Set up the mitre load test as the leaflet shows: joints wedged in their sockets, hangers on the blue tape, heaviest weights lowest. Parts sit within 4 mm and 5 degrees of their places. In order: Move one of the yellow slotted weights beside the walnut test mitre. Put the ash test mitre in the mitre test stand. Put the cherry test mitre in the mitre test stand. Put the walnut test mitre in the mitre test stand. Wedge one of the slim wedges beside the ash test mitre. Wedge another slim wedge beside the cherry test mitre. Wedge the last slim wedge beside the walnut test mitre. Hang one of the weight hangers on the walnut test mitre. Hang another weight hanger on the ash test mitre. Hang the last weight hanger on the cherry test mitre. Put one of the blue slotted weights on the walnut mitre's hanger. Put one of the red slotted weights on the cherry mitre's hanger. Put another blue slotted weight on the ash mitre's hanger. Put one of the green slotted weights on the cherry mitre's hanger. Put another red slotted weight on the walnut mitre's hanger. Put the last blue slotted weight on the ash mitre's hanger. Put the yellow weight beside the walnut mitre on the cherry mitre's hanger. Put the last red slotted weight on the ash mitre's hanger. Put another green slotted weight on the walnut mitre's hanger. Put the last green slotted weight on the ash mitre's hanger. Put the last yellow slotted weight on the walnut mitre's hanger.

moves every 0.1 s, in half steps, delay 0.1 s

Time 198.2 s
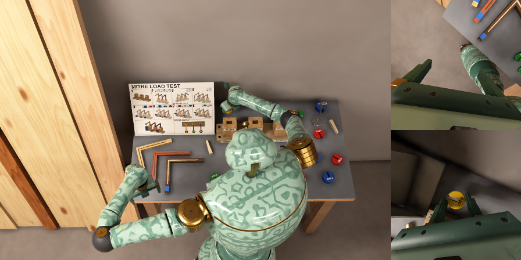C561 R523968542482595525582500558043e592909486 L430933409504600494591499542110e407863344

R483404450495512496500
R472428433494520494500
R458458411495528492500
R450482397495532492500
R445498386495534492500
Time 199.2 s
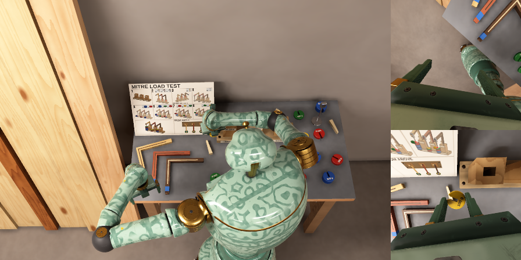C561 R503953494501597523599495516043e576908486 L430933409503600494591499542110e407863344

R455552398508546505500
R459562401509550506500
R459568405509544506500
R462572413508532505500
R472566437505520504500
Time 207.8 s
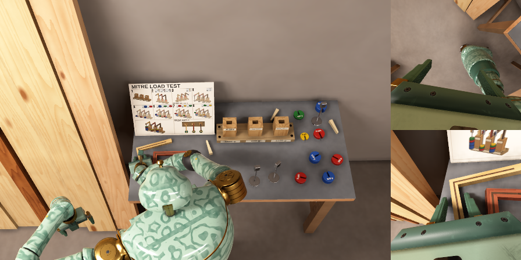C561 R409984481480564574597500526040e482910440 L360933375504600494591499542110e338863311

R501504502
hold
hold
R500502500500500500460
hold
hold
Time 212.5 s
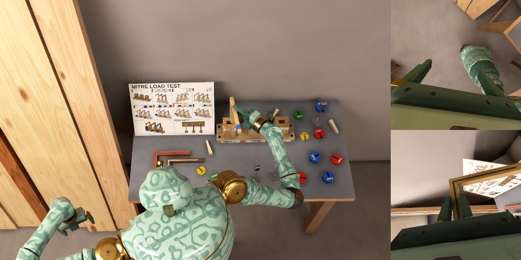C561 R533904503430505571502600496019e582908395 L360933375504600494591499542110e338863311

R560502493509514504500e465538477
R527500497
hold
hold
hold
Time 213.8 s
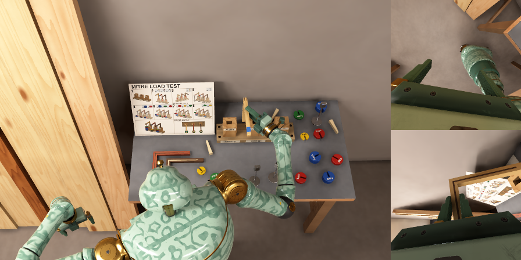C561 R544905501436500577500600501019e575917388 L360933375504600494591499542110e338863311

R454502503498502501500
R441502504498502501500
R440504502498502501500
R449506501
R462508500500502500500e502496503
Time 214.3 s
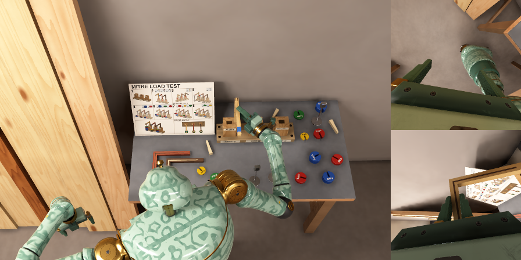C561 R532906502437500578499600499019e573918389 L360933375504600494591499542110e338863311

R479512501e501498502
R493518500e494506499
R499520498e486514497
R499520498e485514498
R500514500e490508499
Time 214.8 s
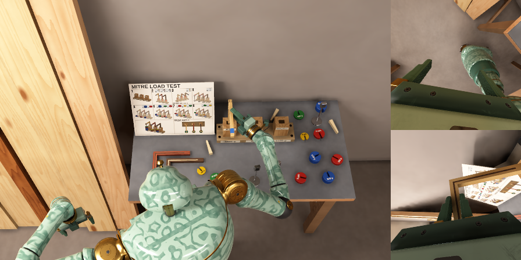C561 R527910502438500578499600499019e572919388 L360933375504600494591499542110e338863311

Re497502499
hold
hold
R499498498500500500500
hold
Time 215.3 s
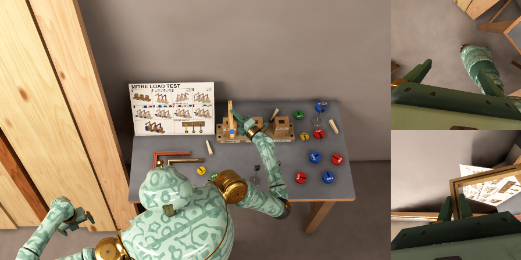C561 R527912502438501578500600499019e571920388 L360933375504600494591499542110e338863311

R500506500
R500518500499500498500
R497528499500500496500
R497530499500500496500
R497524499
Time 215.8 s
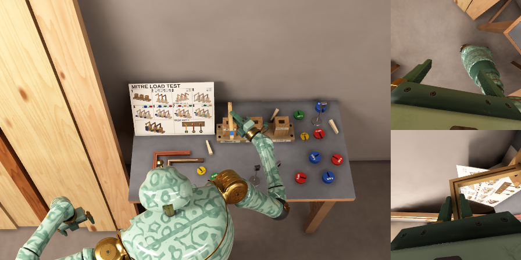C561 R527916502438502578502600499019e569922388 L360933375504600494591499542110e338863311

R500512500499500498500
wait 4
R502500499499500498500
hold
R504500500
hold
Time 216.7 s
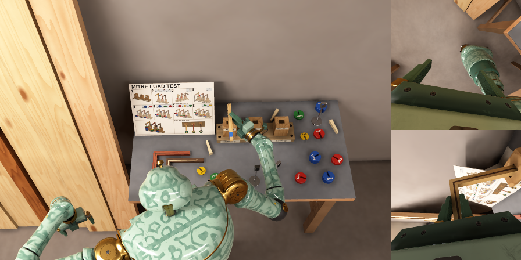C561 R526919502438503578502600499019e568923388 L360933375504600494591499542110e338863311

hold
hold
R502514499500500496500
R502528499
R500536500
R501528502
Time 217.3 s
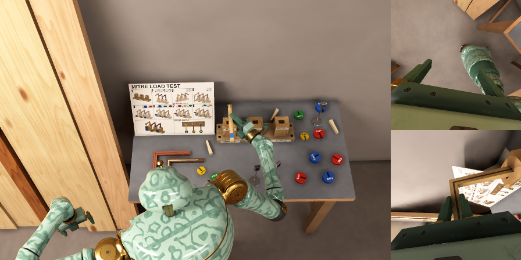C561 R527922502438503578504600499019e566924387 L360933375504600494591499542110e338863311

R502522499
R504518500498500501500
R506516501
R506512501498500504500
R503510501
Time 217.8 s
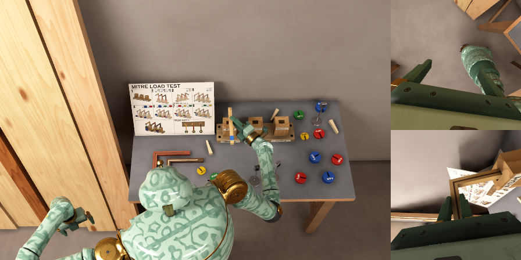C561 R527927502437503578503600499019e562927387 L360933375504600494591499542110e338863311

hold
hold
hold
R500502500500500500521
hold
hold
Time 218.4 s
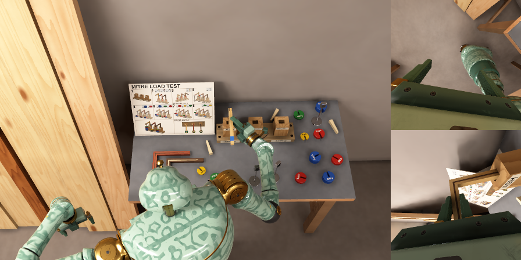C561 R528928502438502578502600499021e561928387 L360933375504600494591499542110e338863311

hold
R515498498
R540496492499500498500e497502495
R549486500497504492500
R538464519496510486500
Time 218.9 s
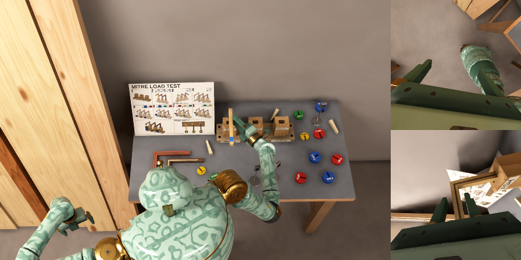C561 R531928501438503578502600498040e561928386 L360933375504600494591499542110e338863311

R522442543495514477500
R507428557494518468500
R493424561495520465500e585412564
R480426555497516464500e547440572
R470440542497514464500
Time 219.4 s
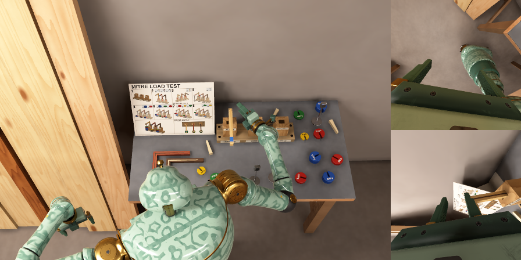C561 R536913512450519585524597492040e578913396 L360933375504600494591499542110e338863311

R456462523497510464500
R437490502497504464500
R418516478497496464500
R404536464498490466500e473520524
R396548454496486467500e466528521
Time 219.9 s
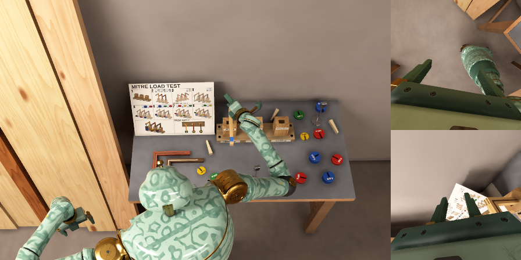C561 R521907516463535586553584488040e577911410 L360933375503600494591499542110e338863311

R391554450496484467500e461530524
R394556451497486469500e456532528
R395558450497486469500e444538528
R396562452495488470500e431544525
R398564453495490470500e418546516
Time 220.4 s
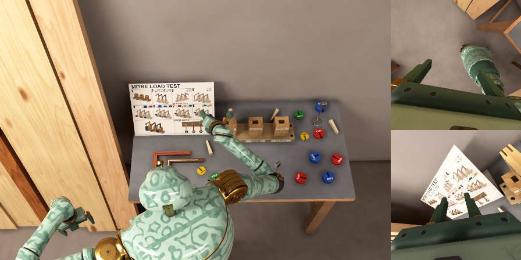C561 R493921504465548580576564494040e565920417 L360933375503600494591499542110e338863311

R399566455497490469500e408548508
R401568456498492471500
R404572456498494471500
R408574459498496471500
R409576460499498472500
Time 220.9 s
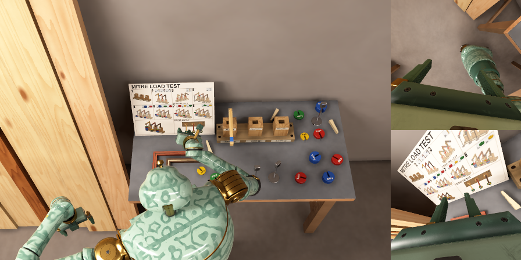C561 R467939492475559577592540499040e541932418 L360933375503600494591499542110e338863311

R409578460499500472500
R412580461499502472500
R411582459499502472500
R414578462500500474500
R422570466500500477500
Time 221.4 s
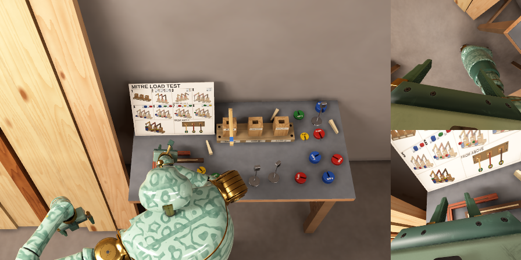C561 R443960481491564577599515499040e515936415 L360933375503600494591499542110e338863311

R442554475498500482500
R466534484498500489500
R486516492500500496500
hold
hold
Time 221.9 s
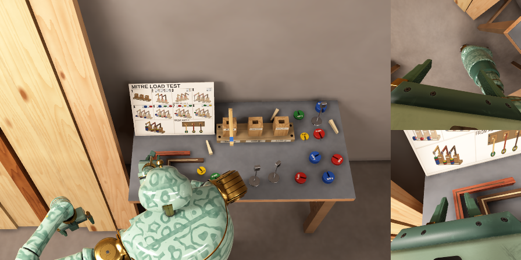C561 R429972475501564577600500499040e499934413 L360933375504600494591499542110e338863311

hold
R500518504
R498536508498500501500
R500542512
R500540512
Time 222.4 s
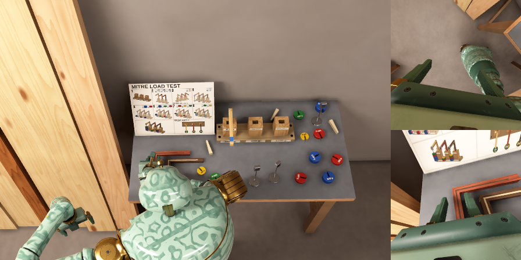C561 R429977476501564576600500499040e498934413 L360933375504600494591499542110e338863311

R500534512
R499528510
R500520507
R499512503
R500506500
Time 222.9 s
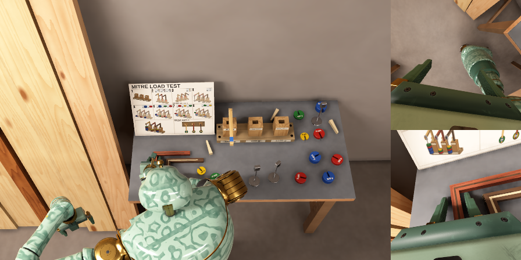C561 R429985479501564576600500499040e496932416 L360933375504600494591499542110e338863311

hold
hold
R500502500499500498460
hold
hold
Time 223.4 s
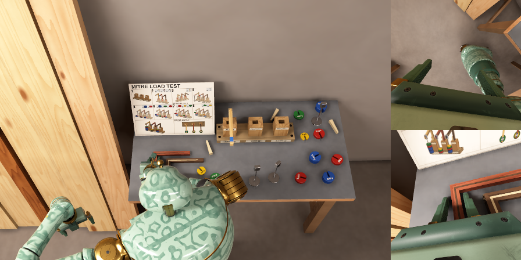C561 R428985479501564576600500499021e496932416 L360933375504600494591499542110e338863311

hold
hold
hold
R504478500
R504450500
R503420501
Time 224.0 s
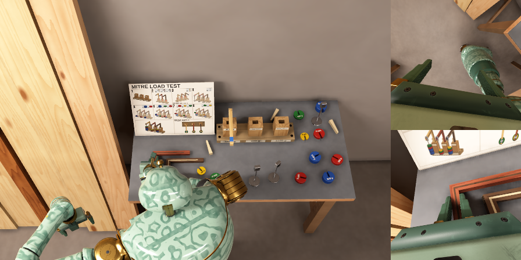C561 R429982479501565576600500499019e496932416 L360933375504600494591499542110e338863311

R502408499
R500418500
R501440502
R501468502
hold
